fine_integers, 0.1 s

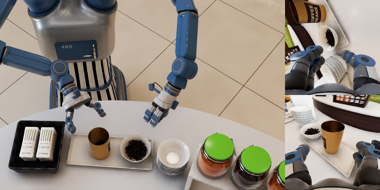R 611 40 112, 84 42 -35, 45 -89 0, 102, tips 0 -63 116, 15 61 117, -15 62 117. L 641 295 130, 47 -51 -72, -49 53 -69, 38, tips 0 31 116, 15 -29 117, -15 -29 117. Camera 1420 136 1436, -56 8 -82, 11 99 2
61102,3992,11225,-23156,-5563,-16134,10199,0,-6309,11589,1536,6134,11720,-1521,6165,11733,64062,29516,13007,-9848,24958,-10072,3760,0,3100,11567,1499,-2916,11747,-1519,-2924,11749

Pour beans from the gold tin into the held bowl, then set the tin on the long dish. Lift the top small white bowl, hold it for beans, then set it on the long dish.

59574,3226,12882,-23155,-5572,-16124,10198,0,-6357,11558,1537,6102,11779,-1521,6121,11782,63326,30306,14761,-9837,24993,-10098,3804,0,3145,11567,1542,-2971,11682,-1515,-2958,11759
